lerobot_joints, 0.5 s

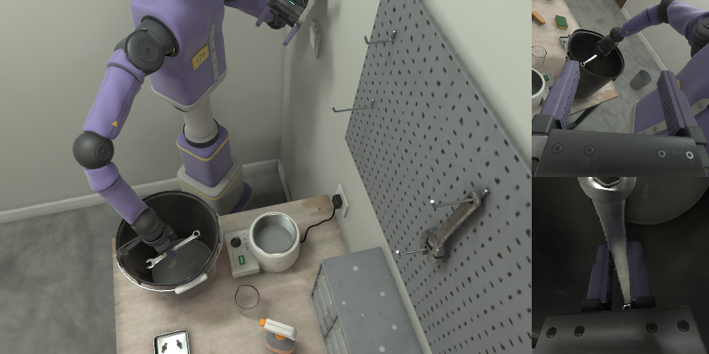R joints 42 77 -107 78 -82 14 -70, 200 -407 200, 19 3 -98, -90 40 -16, 13. L joints 18 38 13 137 -61 76 0, 235 80 631, 7 -99 -13, -90 -12 42, 68. Torso joints 659. Camera 669 -641 1321, -28 44 -85, 85 53 0
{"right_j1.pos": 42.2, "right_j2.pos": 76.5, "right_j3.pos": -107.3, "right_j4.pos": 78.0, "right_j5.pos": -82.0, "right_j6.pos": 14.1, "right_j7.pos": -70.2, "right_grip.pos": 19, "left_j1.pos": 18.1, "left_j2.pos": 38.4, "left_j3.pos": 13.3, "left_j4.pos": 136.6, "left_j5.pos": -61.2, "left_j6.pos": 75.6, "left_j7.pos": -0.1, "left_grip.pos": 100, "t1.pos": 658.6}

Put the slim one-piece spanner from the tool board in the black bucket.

{"right_j1.pos": 37.1, "right_j2.pos": 78.2, "right_j3.pos": -99.7, "right_j4.pos": 79.7, "right_j5.pos": -86.0, "right_j6.pos": 16.0, "right_j7.pos": -68.1, "right_grip.pos": 1, "left_j1.pos": 19.0, "left_j2.pos": 41.3, "left_j3.pos": 12.6, "left_j4.pos": 136.6, "left_j5.pos": -59.5, "left_j6.pos": 73.1, "left_j7.pos": -0.2, "left_grip.pos": 100, "t1.pos": 607.8}
